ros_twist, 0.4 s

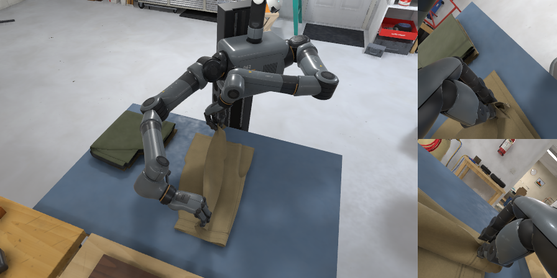R 599 -447 865, 28 31 -91, 56 72 42, 1, tips 16 35 124, 24 53 126, 6 53 126, -13 48 121. L 234 -240 913, 14 15 -98, 68 70 21, 0, tips 14 -37 124, 24 -50 125, 6 -53 125, -13 -48 121. Base. Camera 1059 -613 1701, -67 27 -70, 37 93 0

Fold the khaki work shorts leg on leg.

right_twist: {linear: {x: 0.045, y: 0.051, z: 0.044}, angular: {x: -0.06, y: 0.03, z: -0.02}}
right_gripper: {position: 0.000}
right_thumb: {thumb_x: 0.000, thumb_y: 0.000, thumb_z: 0.000}
right_index: {index_x: 0.000, index_y: 0.000, index_z: 0.000}
right_middle: {middle_x: 0.000, middle_y: 0.000, middle_z: 0.000}
right_ring: {ring_x: 0.000, ring_y: 0.000, ring_z: 0.000}
left_twist: {linear: {x: 0.082, y: 0.088, z: 0.087}, angular: {x: -0.04, y: 0.03, z: 0.02}}
left_gripper: {position: 0.000}
left_thumb: {thumb_x: 0.000, thumb_y: 0.000, thumb_z: 0.000}
left_index: {index_x: 0.000, index_y: 0.000, index_z: 0.000}
left_middle: {middle_x: 0.000, middle_y: 0.000, middle_z: 0.000}
left_ring: {ring_x: 0.000, ring_y: 0.000, ring_z: 0.000}
cmd_vel: {linear: {x: 0.000, y: 0.000}, angular: {z: 0.000}}
